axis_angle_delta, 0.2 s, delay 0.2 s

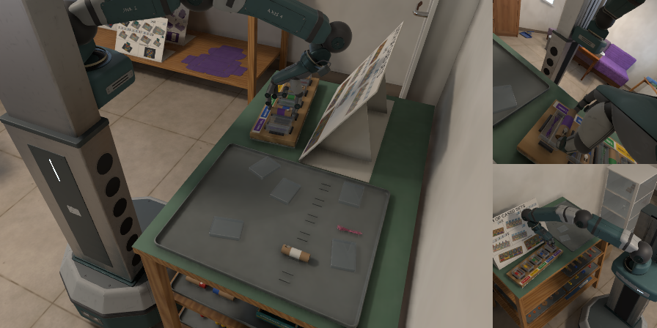R 223 -524 92, -19 -2 -98, -10 100 0, 37, tips 16 11 124, 15 81 125, 6 44 65. Base. Camera -630 -794 694, 67 30 -68, 41 -91 0

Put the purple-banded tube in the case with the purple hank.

position: 0.2 0.3 -2.5; rotation: 0.81 0.57 0.12 0.5; gripper: 2.2; thumb: 0.1 0.6 0.0; index: 0.1 -0.6 -0.1; middle: 0.0 0.0 0.0
base: 0.0 0.0 0.0
